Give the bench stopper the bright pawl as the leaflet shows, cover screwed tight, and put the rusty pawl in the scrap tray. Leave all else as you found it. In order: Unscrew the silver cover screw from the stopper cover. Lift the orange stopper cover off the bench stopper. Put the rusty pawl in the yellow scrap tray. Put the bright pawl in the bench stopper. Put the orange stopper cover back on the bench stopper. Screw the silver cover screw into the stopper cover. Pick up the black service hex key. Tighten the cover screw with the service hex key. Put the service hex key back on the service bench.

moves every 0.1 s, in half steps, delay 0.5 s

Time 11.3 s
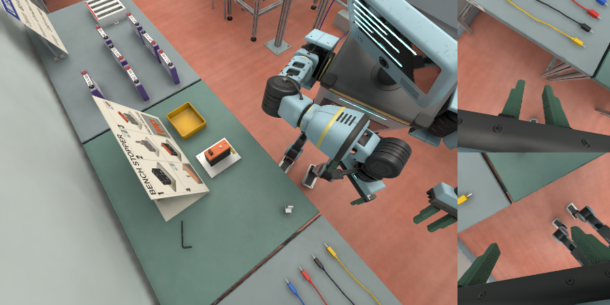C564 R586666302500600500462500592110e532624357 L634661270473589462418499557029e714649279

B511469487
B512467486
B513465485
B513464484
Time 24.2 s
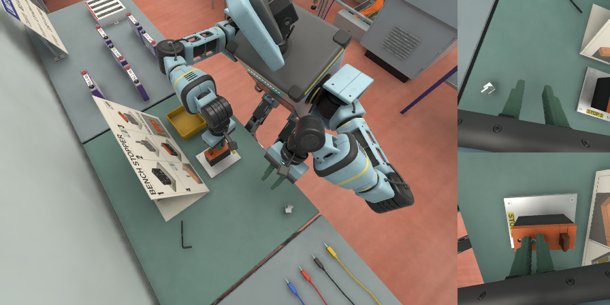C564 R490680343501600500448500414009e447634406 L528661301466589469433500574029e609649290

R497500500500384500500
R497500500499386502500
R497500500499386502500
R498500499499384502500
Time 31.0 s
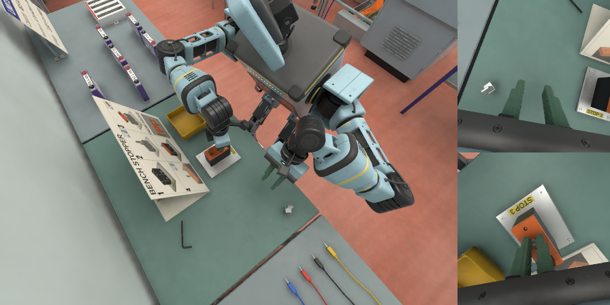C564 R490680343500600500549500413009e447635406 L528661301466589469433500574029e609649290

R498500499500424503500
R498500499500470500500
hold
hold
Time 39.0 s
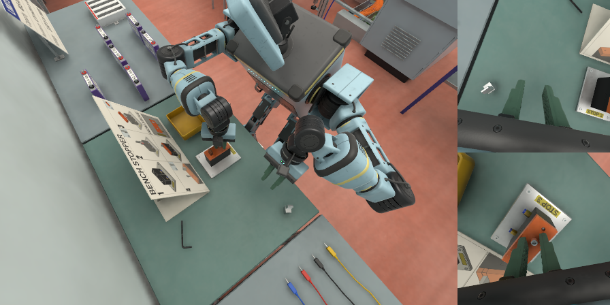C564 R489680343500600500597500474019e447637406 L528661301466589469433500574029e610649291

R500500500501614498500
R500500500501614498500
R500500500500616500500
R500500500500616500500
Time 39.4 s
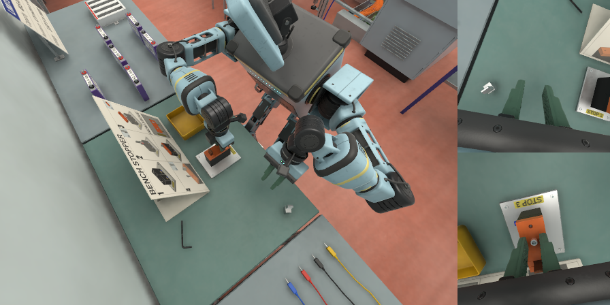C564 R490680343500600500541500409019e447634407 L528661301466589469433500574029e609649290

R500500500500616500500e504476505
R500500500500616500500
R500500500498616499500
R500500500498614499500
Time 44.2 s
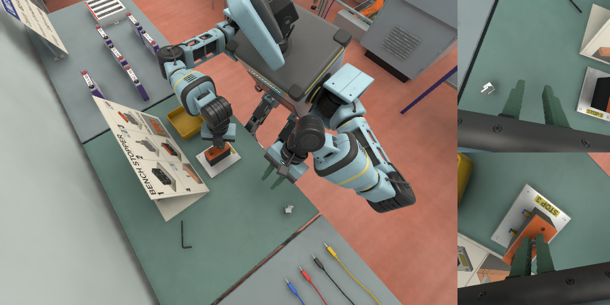C564 R490680343500600500600500509009e447639405 L528661301466589469433500574029e610648291

hold
hold
hold
R500498500
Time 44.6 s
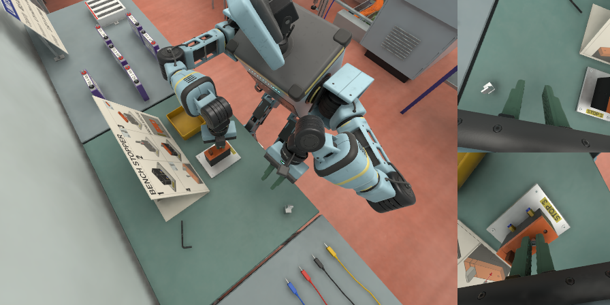C564 R490680343500600500599500517010e447639405 L528661301466589469433500574029e610648291

R500492500
R500484500499504502503
R500474500499510502500
R500468500499520502504
R498468499496538502500e504470505
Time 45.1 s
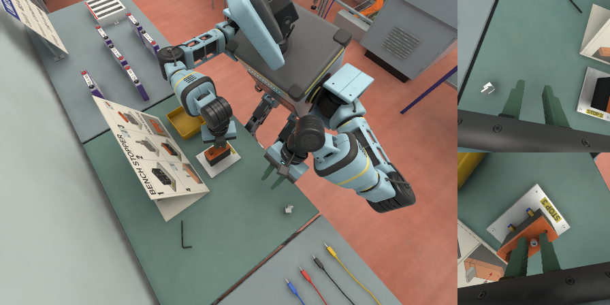C564 R490680343500600500599500517019e447639405 L528661301466589469433500574029e610648291

R498474499493556503504
R498482499492572504500
R498488499491582506504
R500492500489584505500
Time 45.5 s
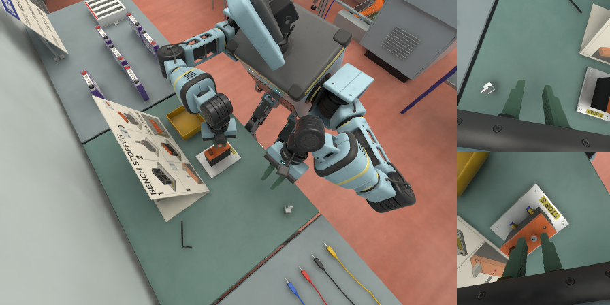C564 R489675343499600500600501508026e447636405 L528661301466589469433500574029e610648291

R500492500486584502505
R498492499484586501500
R498492499484586501504
R498492499483586500500
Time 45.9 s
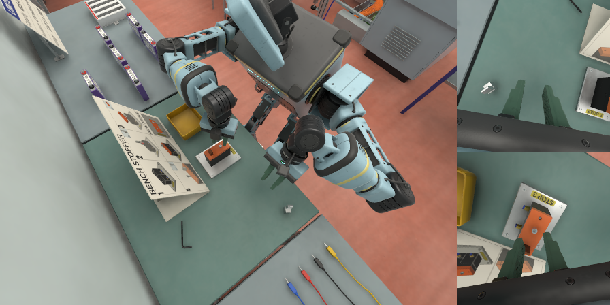C564 R489670342494600495591503458034e448630407 L528661301466589469433500574029e610649291

R500492500481584499504e504476508
R500492500481584496500e504476508
R502492501479584495504e504482505
R502496501476584496500e505484503
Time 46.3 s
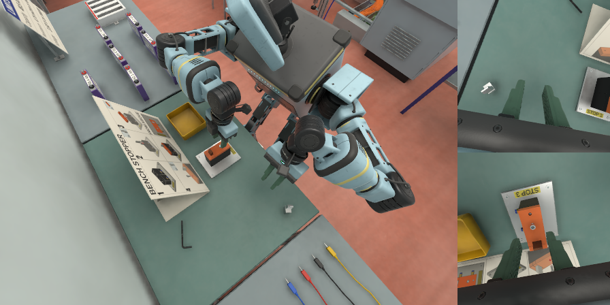C564 R489668342486599490539496408043e449626408 L528661301466589469433500574029e610649291

R502500501476584496503
R502502501475582494500
R502504501473582493500
R502504501471582492500
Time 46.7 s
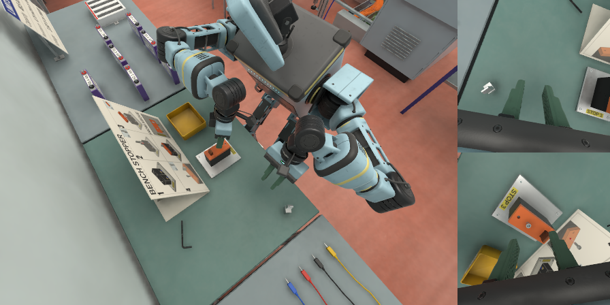C564 R489667342481597486484482403051e450622409 L528661301466589469433500574029e610649291

R502506501470580491500
R502506501468580490500e505486503
R502506501468580487500
R502504501465578488500
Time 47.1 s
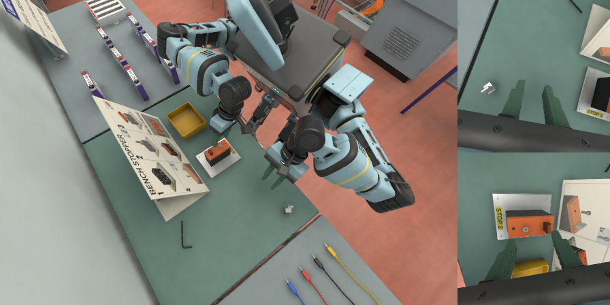C564 R489667343474595481430468436054e451619410 L528661301466589469433500574029e610649291

R502506501465578488500
R502506501464578485500
R503506502464574485500
R502502501466566486500
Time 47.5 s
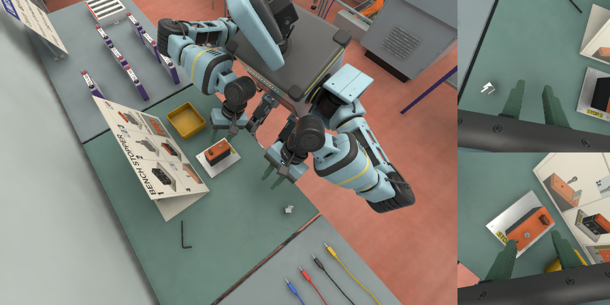C564 R490669343469592476406467496054e452617410 L528661301466589469433500574029e610648291

R502502501471556489500e508490499
R502502501480540493500
R502500501489524495500
R500500500495510497500
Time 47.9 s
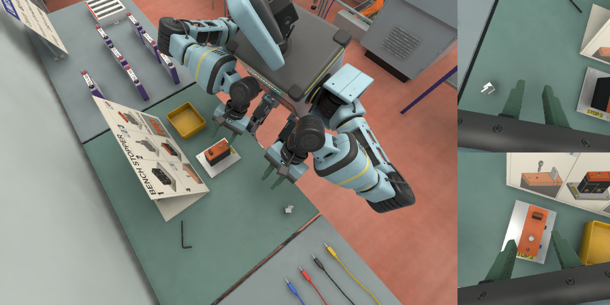C564 R490670343463588472419484556054e453616410 L528661301466589469433500574029e610648291

hold
hold
R498506499
R495514497
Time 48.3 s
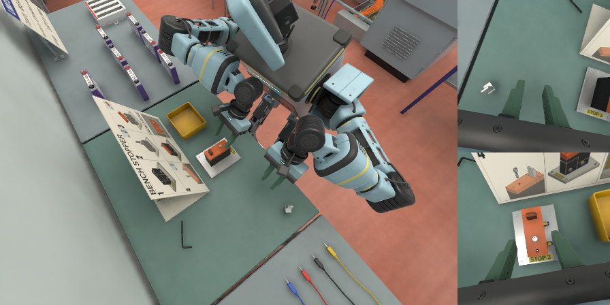C564 R490670343459586470440499580054e454615409 L528661301466589469433500574029e610649291

R489524492
R484530489
R484534489
R484534489
R485528490
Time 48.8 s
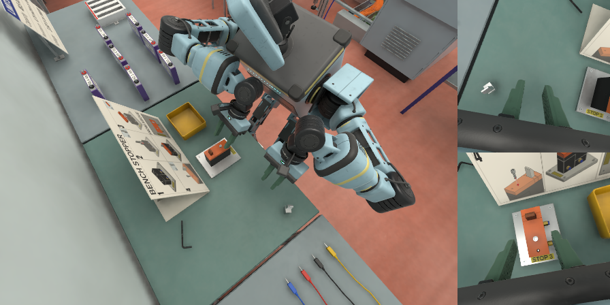C564 R490672343459586470441500581054e454616409 L528661301466589469433500574029e610648291

R489522492
R493512495
R497506498
hold
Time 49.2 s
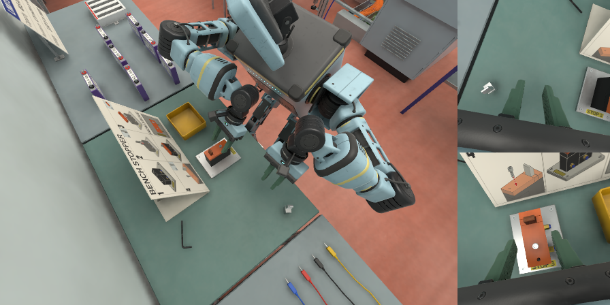C564 R487678341459586470441500581054e452620408 L528661301466589469433500574029e610649291

hold
R500500500500500500460
R500500500500500500460
R500500500500500500460
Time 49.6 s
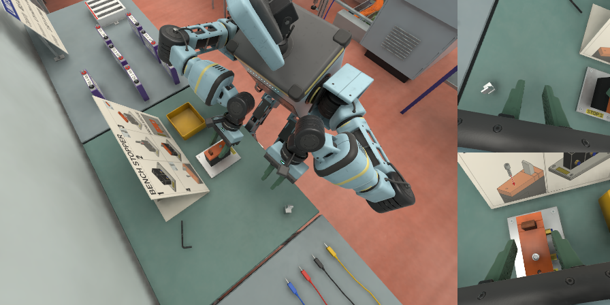C564 R485682339459586470441500581054e451622407 L528661301466589469433500574029e610648291

R500500500500500500460
hold
R500498500
R500494500
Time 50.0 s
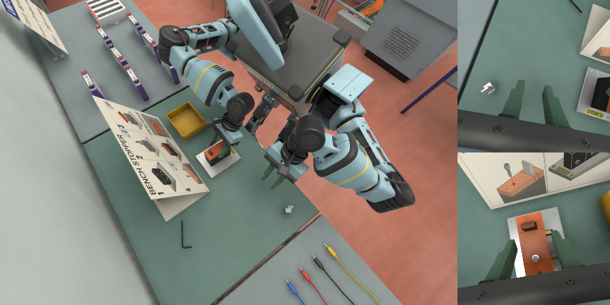C564 R485682339459586470441500581040e451622407 L528661301466589469433500574029e610649291

R500492500
R500494500
R500496500
hold
R500498500
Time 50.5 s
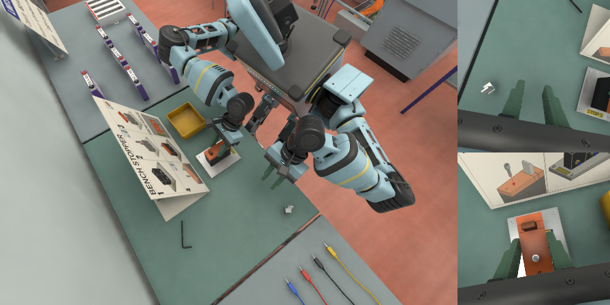C564 R485682339459586470441500581039e451622408 L528661301466589469433500574029e610649291

R500496500
hold
hold
hold
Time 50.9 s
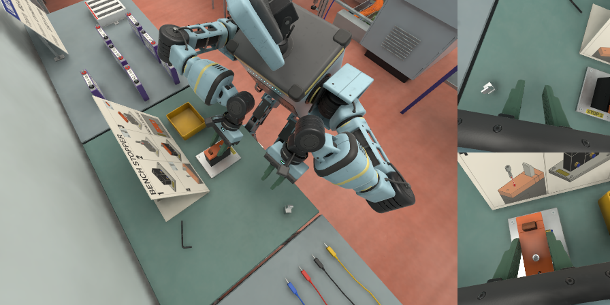C564 R485681339459586470441500581039e451621408 L528661301466589469433500574029e610649291

R502494501
R502488501
R500480500
R500474500
R499470502
R499468502 L499500502
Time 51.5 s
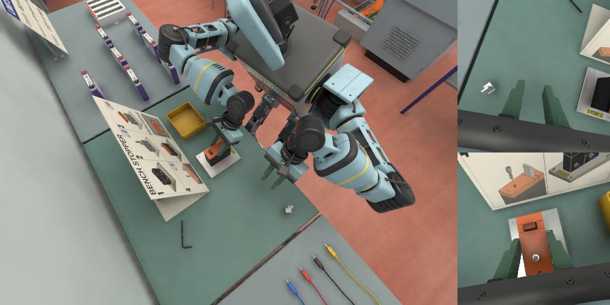C564 R485680339459586470441500581039e451621408 L528661301466589469433500574029e610649291

R497470505 L491502509
R490474510 L479504520500502500500
R478472524 L462508534e453488494
R468468539e473480545 L447510548499504502500e443474494
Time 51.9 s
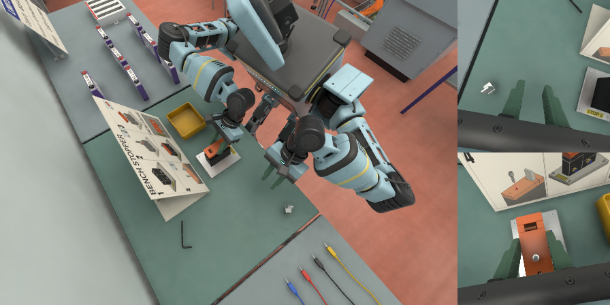C564 R485675339459586470441500581039e451619409 L528661301466589469433500574029e610649291

R455468557501500498500e464480562 L434510559499506502500e425474496
R446470567 L427512566499506502500e412470500
R438476574501502498500 L425516569499506502500e403474506
R437482576 L426514568499504502500e402482514
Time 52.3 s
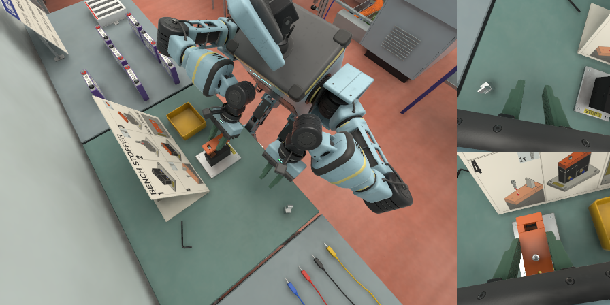C564 R482668342459586470441500581039e450616413 L523662305466589470433500574029e604648290

R437488576503502500500 L426514568500506500500e405474521
R437490576503502500500 L427514566499506502500e414470525
R436490577501502498500 L433512561499506502500e419480529
R438492579 L442510555e430488527
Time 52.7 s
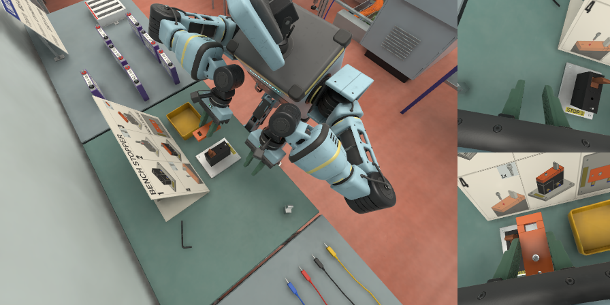C564 R473662354460586470441501581039e440613429 L510665317463588470436500577029e585641290

R436494577503502500500 L457508541499504502500e449496521
R436496577 L473506525
R437496576501500498500 L488502511
R437494576501500498500 L498500503
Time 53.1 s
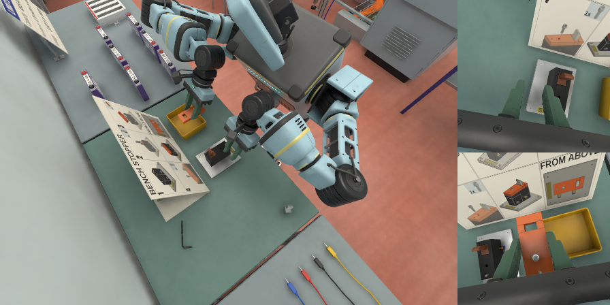C564 R458660370460587471442500581039e431616449 L493668331462588471439500579029e565636295

R438494579501502498500
R439494577503502500500
R444494570503502500500e518526579
R452492559e519522564
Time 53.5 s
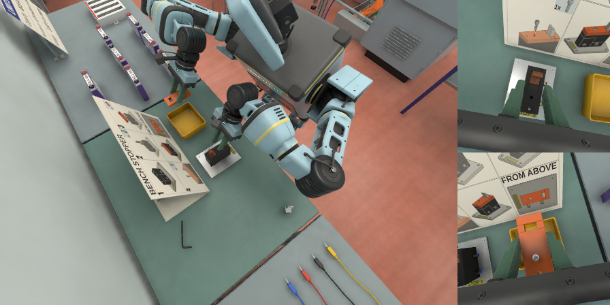C564 R444658387461588472442500582039e428622472 L485669339461587471441500581029e557636298

R466494542
R477496526
R489498512
hold
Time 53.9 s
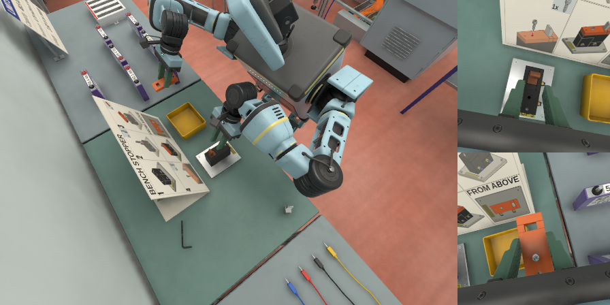C564 R430657404462588473443500582039e430630491 L485669339461587471441500581029e557636298

R500500500
hold
L500502500
L497506498
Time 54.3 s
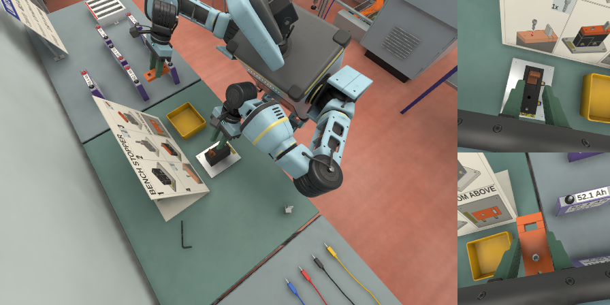C564 R423656412462589474443500582039e432633498 L485669339461587471441500581029e557636298

L492512494
L487520491
L482528490502500501500
L482534487
L482536487
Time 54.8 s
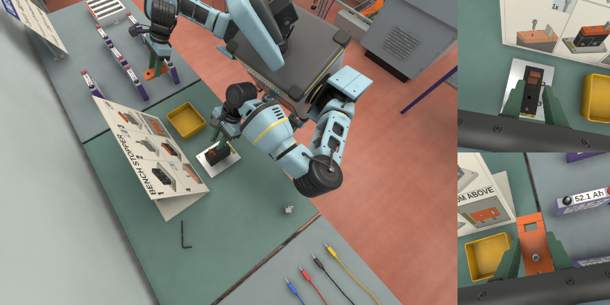C564 R423656412462589474443500582039e432633498 L485670339461587471441500581029e557636298

L485528490
L490520493
L493514495
L497508498
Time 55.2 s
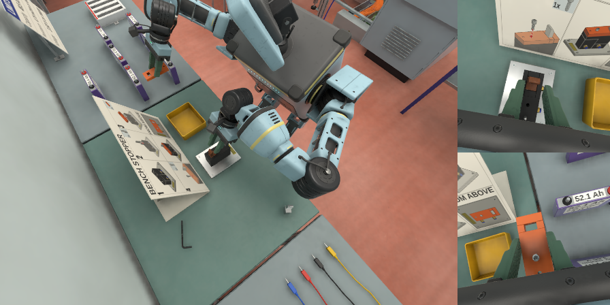C564 R423656412462589474443500582039e432633498 L481676337460587472441500581029e556640298

hold
hold
L500500500500500500472
hold
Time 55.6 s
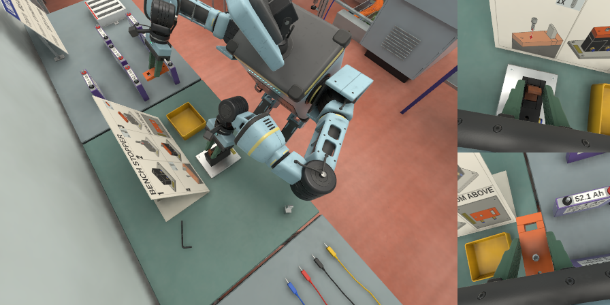C564 R423656412462589474443500582039e432633498 L479681335460587472441500581029e556643297

hold
hold
hold
hold
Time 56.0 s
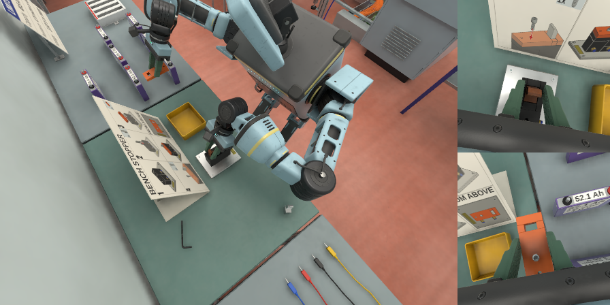C564 R423656412462589474443500582039e432633498 L479681335460587472441500581023e556644297

L500494500
L500486500
L500474500
L500464500
L500458500
L500458503e498472506
L499466504e498474506
